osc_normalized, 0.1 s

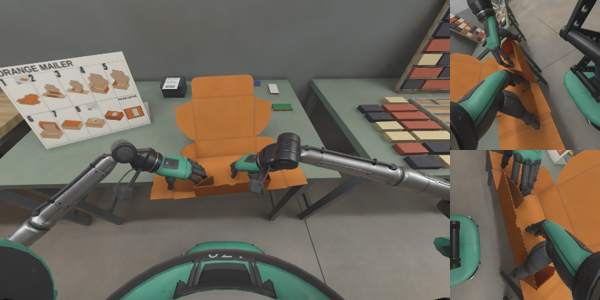R 335 -76 869, -14 -14 -98, 62 76 -20, 96, tips 16 -12 122, 21 104 125, 4 107 125, -12 107 121, -29 104 102. L 328 128 863, 0 -7 -100, -11 99 -6, 96, tips 15 12 123, 20 -104 125, 4 -107 125, -12 -107 122, -28 -105 102. Base. Head 0 48. Camera 109 -1 1340, 61 0 -79, 0 -100 0

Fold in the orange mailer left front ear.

[0.000, 0.000, 0.000, 0.000, 0.000, 0.000, -1.00, 0.000, 0.000, 0.000, 0.000, 0.000, 0.000, 0.000, 0.000, 0.000, 0.000, 0.000, 0.000, 0.000, 0.000, 0.000, 0.005, 0.072, 0.010, 0.000, 0.000, 0.000, -1.00, 0.000, 0.000, 0.000, 0.004, -0.007, -0.003, 0.000, 0.000, 0.000, 0.000, 0.000, 0.000, 0.000, 0.000, 0.000, 0.000, 0.000, 0.000, 0.000, 0.000]
